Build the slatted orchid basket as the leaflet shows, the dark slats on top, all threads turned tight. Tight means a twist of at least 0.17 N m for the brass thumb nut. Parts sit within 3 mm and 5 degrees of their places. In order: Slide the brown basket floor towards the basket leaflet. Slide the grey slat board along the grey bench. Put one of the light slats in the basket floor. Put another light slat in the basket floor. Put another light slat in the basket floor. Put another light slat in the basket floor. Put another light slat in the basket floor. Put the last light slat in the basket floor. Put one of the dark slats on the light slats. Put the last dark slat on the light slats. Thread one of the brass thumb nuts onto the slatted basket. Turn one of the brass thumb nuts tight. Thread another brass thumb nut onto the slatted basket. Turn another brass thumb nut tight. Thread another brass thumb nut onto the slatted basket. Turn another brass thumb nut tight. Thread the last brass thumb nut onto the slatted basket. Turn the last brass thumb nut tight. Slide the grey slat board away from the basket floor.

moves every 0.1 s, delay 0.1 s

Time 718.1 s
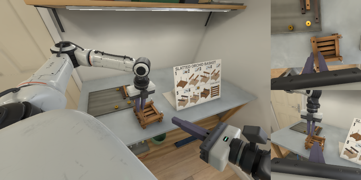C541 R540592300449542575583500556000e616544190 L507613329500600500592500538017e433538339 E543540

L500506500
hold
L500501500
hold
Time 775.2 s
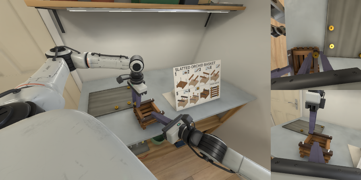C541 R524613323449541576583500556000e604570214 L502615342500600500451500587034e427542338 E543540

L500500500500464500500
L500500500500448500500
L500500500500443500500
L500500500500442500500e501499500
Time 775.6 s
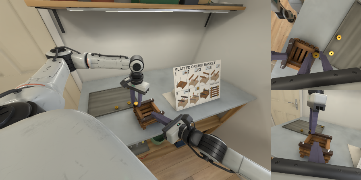C541 R524613323449541576583500556000e604570214 L501615342500600500412500547034e427542338 E543540

L500501501500442500500
L500501501500442500500
L500500500500442500500e501498500
L500500500500442500500
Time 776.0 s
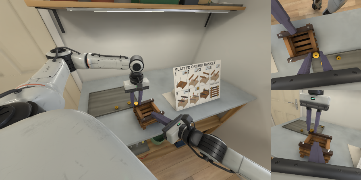C541 R524613323449541576583500556000e604570214 L501615342500600500407500462034e427543338 E543540

L500500500500442500500
L500501500500442500500
Re500501501 L500501500500442500500e501498500
L500500501500442500500
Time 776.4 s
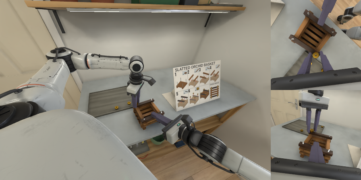C541 R524614323449541576583500556000e604571214 L501615342500600500470500405034e427543338 E543540

L500499500500442500500
L500500500500442500500
L500501500500443500500e501498500
L500501500500443500500
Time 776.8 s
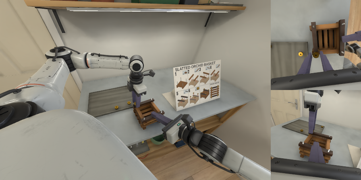C541 R524613323449541576583500556000e604570214 L501615342500600500544500410034e427542338 E543540

L501500501500442500500
L500500500500442500500
L500500500500442500500e501497500
L500500501500442500500
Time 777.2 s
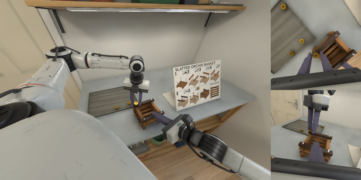C541 R524613323449541576583500556000e604570214 L501615342499600500599501486034e427542338 E543540

L500500501500442499500
L500501500500442499500
L500501500500442500500
L500500500500455500466
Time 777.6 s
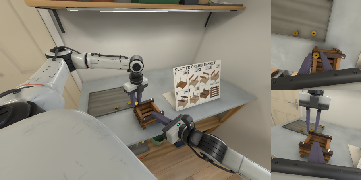C541 R524613323449541576583500556000e604570214 L501615342500600500574500567034e427542338 E543540

L501500500500478500500
hold
hold
hold
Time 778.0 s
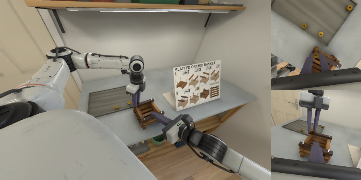C541 R524613323449541576583500556000e604570214 L502615342500600500550500586024e427542338 E543540

hold
L500500501500513500500e501497500
L500500501500536500500
L500500501500552500500
L500500501500557500500
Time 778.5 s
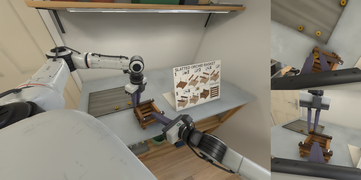C541 R524614323449541576583500556000e604571214 L501615342500600500570500571024e427542338 E543540

Re500500501 L500500501500557500500e500498500
L500500501500557500500
L500500501500557500500
L500500501500557500500
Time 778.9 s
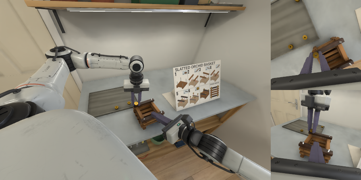C541 R524613323449541576583500556000e604571214 L501615342500600500600500494024e427542338 E543540

L500501501500558501500e501497500
L500501501500558501500
L500501501500557500500
L500501501500557500500
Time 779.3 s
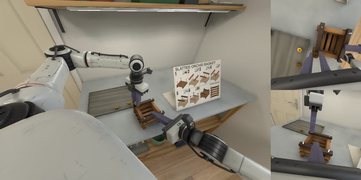C541 R524612323449541576583500556000e604570214 L501614342500600500560500420024e427541338 E543540

L500501501500557500500
L500501501500557500500e500499500
L500501500500558500500
L500501500500558500500
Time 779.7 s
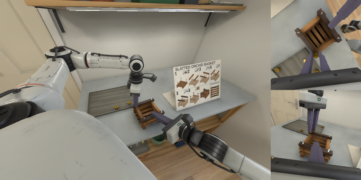C541 R524613323449541576583500556000e604570214 L501615342500600500478500402024e427542338 E543540

L500501500500557500500e502499500
L500501500500557500500
L500501500500550500500
L500501500500537500500
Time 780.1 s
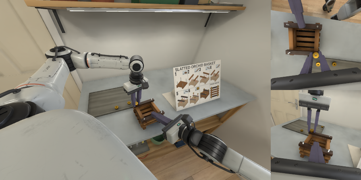C541 R524613323449541576583500556000e604570214 L501615342500600500412500453024e427542338 E543540

L500501500500528500500
L500501500500525500500
L500501500500525500500e502497500
L500501500500525500500
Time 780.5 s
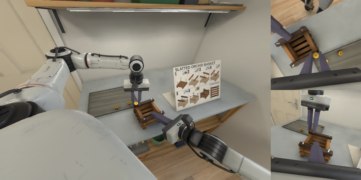C541 R524613323449541576583500556000e604570214 L501615342500600500400500499024e427542338 E543540

L500501500500525500500
L500500500500525500500
L500500501500525500500
L500500501500525500500
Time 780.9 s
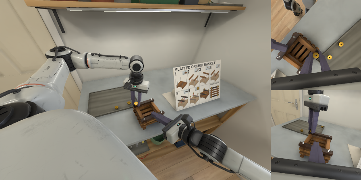C541 R524613323449541576583500556000e604570214 L501615342500600500407500536024e427542338 E543540

L500500501500519500500
L500500500500510500500
L500500500500503500511
hold
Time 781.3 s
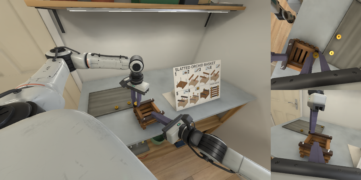C541 R524613323449541576583500556000e604570214 L501615342500600500419500559024e426542338 E543540

hold
hold
hold
hold
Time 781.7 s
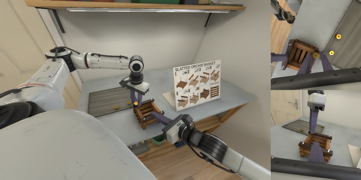C541 R524613323449541576583500556000e604570214 L501615342500600500420500560035e426542338 E543540

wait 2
L500491501
L498481501500498500500
L491480502500492500500
L482486504500485501500
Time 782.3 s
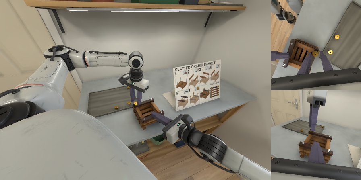C541 R524613323449541576583500556000e604570214 L501610342500600500418500557035e426541337 E543540

L471493507500476501500
L461498510500468500500
L453502511500461500500
L451506511500459500500
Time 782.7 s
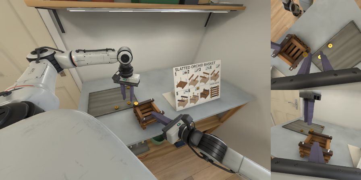C541 R524613323449541576583500556000e604570214 L486607346500600500402500520035e415542333 E543540

L457516510500464500500
L466527508500471501500
L477536505499481501500
L487539503500490500500
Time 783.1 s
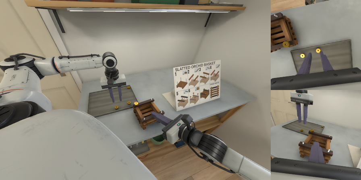C541 R524613323449541576583500556000e604570214 L469616350500600500405500470035e401544323 E543540

L494532502500496500500
L499521501
L501511501
L500505500
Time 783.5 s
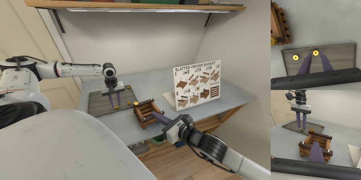C541 R524613323449541576583500556000e604570214 L467628350500600500406500465035e399545321 E543540

hold
hold
hold
L501506500
L501512500
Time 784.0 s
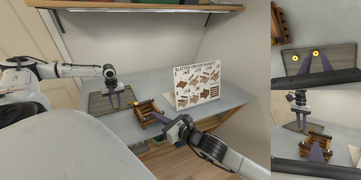C541 R524613323449541576583500556000e604570214 L467628350500600500406500465035e399545322 E543540

L500513501
L500510501
L500507500
hold
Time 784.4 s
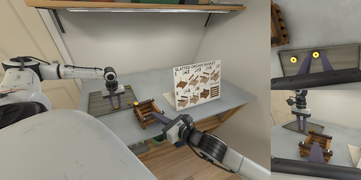C541 R524613323449541576583500556000e604570214 L467633350500600500406500465035e400546322 E543540

hold
L500501500501499500465
hold
L500500500500500500500
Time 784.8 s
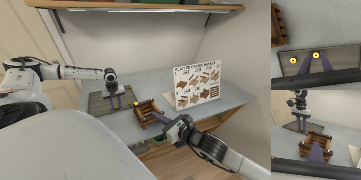C541 R524613323449541576583500556000e604570214 L467634350500600500407500464035e400546322 E543540

hold
hold
hold
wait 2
L500488501
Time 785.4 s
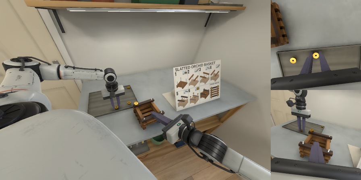C541 R524613323449541576583500556000e604570214 L467634350500600500407500464024e400546322 E543540

L501474500500499500500
L506460498500493500500
L512453496499485501500
L523455493499472501500
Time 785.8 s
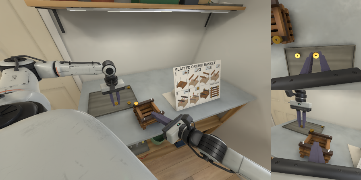C541 R524613323449541576583500556000e604570214 L469621350500600501410500457024e399545321 E543540

Re500499501 L533464491500459500500e523492519
L539478489500451500500
L541489488500448500500
L541497486499447500500
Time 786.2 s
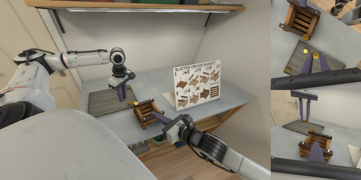C541 R524613323449541576583500556000e604570214 L483607345499600501452500412024e408542328 E543540

L542500487500446499500
L542501487500446499500e536493516
L542501487500446499500e538490514
L542500488500446500500e540492512
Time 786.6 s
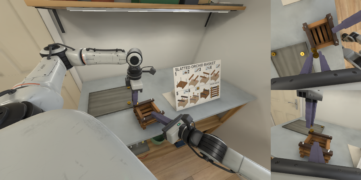C541 R524613323449541576583500556000e604570214 L499607340499600500520500402024e424539337 E543540

L542500487500446500500
L542500487500446499500
L542500487501446499500
L541500487501447499500
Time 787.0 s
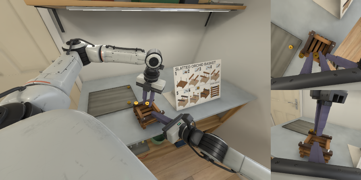C541 R524612323449541576583500556000e604570214 L519606333499600500590501456024e443536341 E543540

L539500488500449499500e538495500
L533501490500457499500
L525503493500466499500
L516508495500479499500
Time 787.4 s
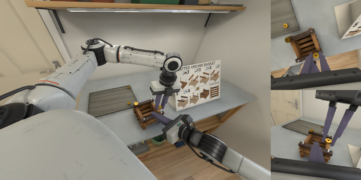C541 R524613323449541576583500556000e604570214 L535608328499600500597501524024e460536341 E543540

L508512498500490499500
L502510500500496500500
L500504501
L500501500
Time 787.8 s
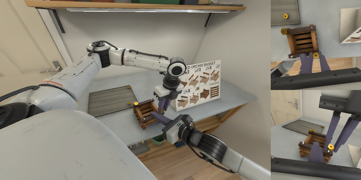C541 R524613323449541576583500556000e604570214 L538611327500600500592500538024e465537341 E543540

hold
hold
L500500501
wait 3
L500500501
hold
hold
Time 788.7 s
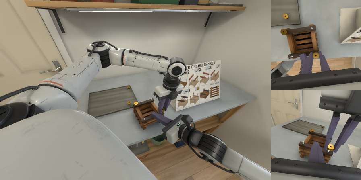C541 R524613323449541576583500556000e604570214 L538611327500600500593500538024e465538341 E543540

hold
L500501500
L500502500
L500504500
L500506500
L500508500
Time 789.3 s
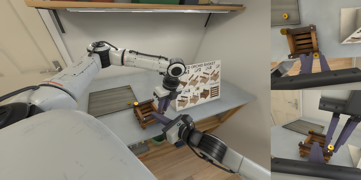C541 R524613323449541576583500556000e604570214 L538612327500600500593500538024e465538341 E543540

L500507500
L500505500
hold
hold
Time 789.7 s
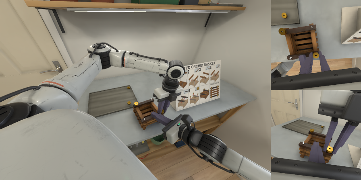C541 R524613323449541576583500556000e604570214 L538614327500600500593500538024e465539341 E543540

L500502500500524500500e499499500
L500502500500549500500
L500502500500558500500
L500502500499558500500e501502500
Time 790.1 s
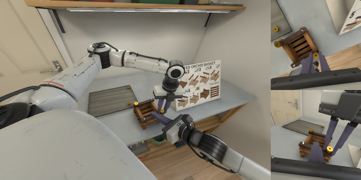C541 R524613323449541576583500556000e604570214 L538614327500600500600500493024e465539341 E543540

L500502500499559500500
L500502500500559500500
L500502500500559500500e500501500
L500502500500559500500
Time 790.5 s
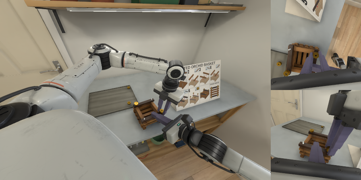C541 R524613323449541576583500556000e604570214 L538614327500600500559500419024e465540341 E543540

L499502500500559500500
L499502500500559501500e500500500
L499502500500559501500
L499502501500559500500
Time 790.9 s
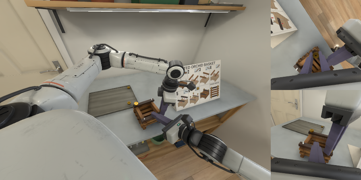C541 R524613323449541576583500556000e604570214 L538614327500600500475500403024e465540341 E543540

L499502501500559500500e500501500
L499502501500559501500
L499502501500559501500
L500502501500559500500e500501500
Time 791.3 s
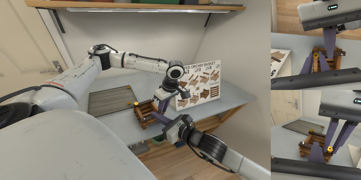C541 R524613323449541576583500556000e604570214 L538614327500600500409500458024e465540341 E543540

L500502501500559500500
L500502501500558501500
L500502501500558501500e500500500
L500502501500559500500
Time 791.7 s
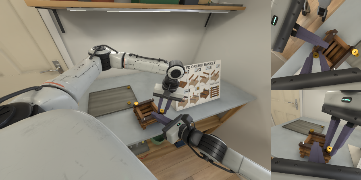C541 R524613323449541576583500556000e604570214 L538614327500600500410500543024e465541341 E543540

L500502501500559500500
L500502501500555500500e500501500
L500502501500534500500
L500502501500512500500
